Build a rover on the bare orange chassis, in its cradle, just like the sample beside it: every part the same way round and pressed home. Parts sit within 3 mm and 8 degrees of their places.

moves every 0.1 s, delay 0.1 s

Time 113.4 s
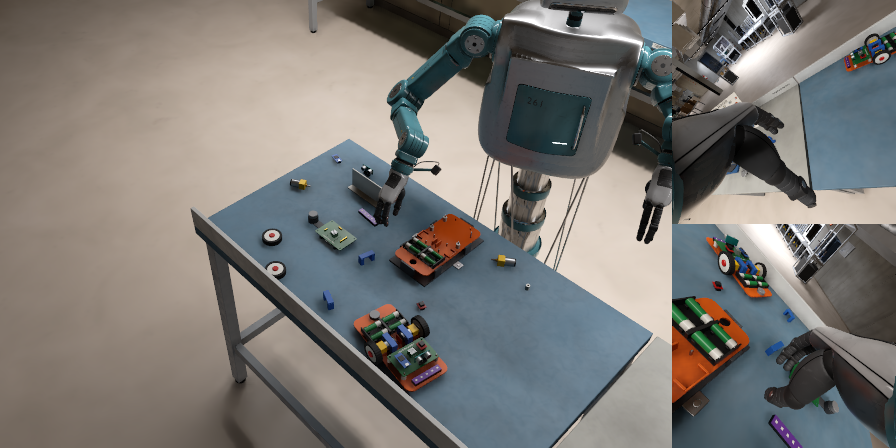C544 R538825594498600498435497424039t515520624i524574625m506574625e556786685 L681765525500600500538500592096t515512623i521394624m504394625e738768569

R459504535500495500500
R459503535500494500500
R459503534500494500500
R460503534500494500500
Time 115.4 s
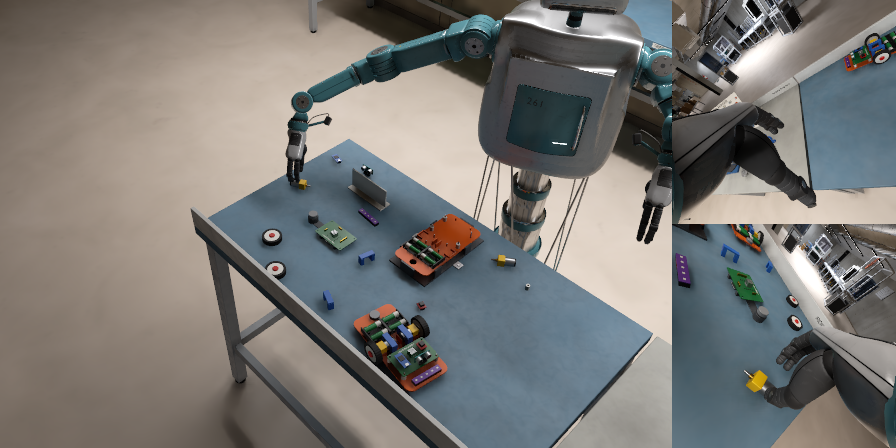C544 R471833651499600497472497404040t515519624i524574625m506574625e538761697 L681766525500600500538500592096t515512623i521394624m504394625e738768569

R500500500
R500501500
R503507501
R506514501500501500500
R506518501
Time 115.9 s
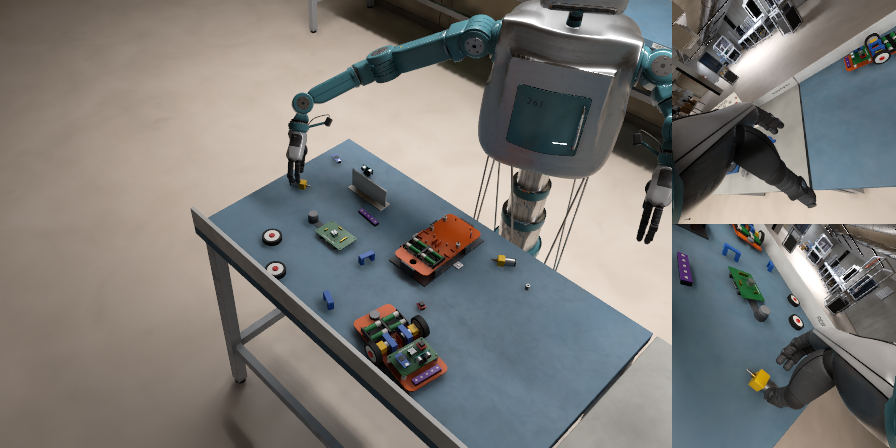C544 R472835651499600497472497404040t515519624i524574625m506574625e539762696 L681766525500600500538500592096t515512623i521394624m504394625e738768569

R505517500500501500500t500503500i500498500m500497500
R503514500t500507499i500497500m500497499
R501509500t500502500i500498500m500498500
Rt500507499i500497500m500497499
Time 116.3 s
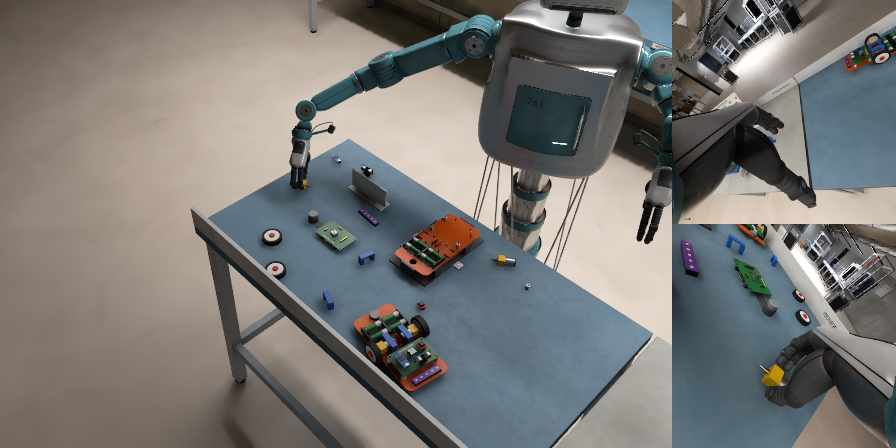C544 R474841652499600497471497404034t515523624i524572625m506572625e540766695 L681766525500600500538500592096t515512623i521394624m504394625e738768569

R500501500t500498500i500501500m500500501
Ri500501500
Rt500502500i500496500m500496500
Rt500503501m500495500
